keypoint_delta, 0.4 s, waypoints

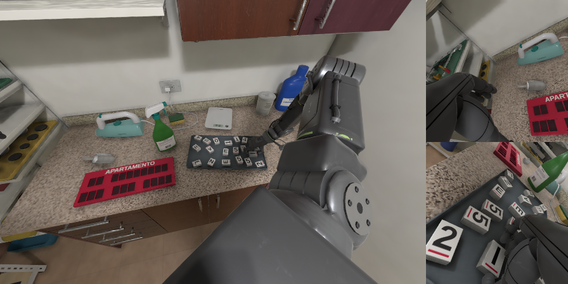R 210 600 452, 0 100 -1, -100 0 1, 32, tips 13 9 91, 13 70 92, 5 37 62, -9 34 56, -18 33 50. L -449 228 183, 0 100 0, 66 0 -75, 81, tips 13 10 103, 18 -89 104, 3 -90 105, -11 -90 102, -24 -88 86. Base. Head -41 48. Camera 1524, 0 75 67, 100 0 0

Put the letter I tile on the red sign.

R500514499496500501505500501t500500499i500500500m500500500r500500500l500500500 L500500500500500500500500500 B500500500 E501500
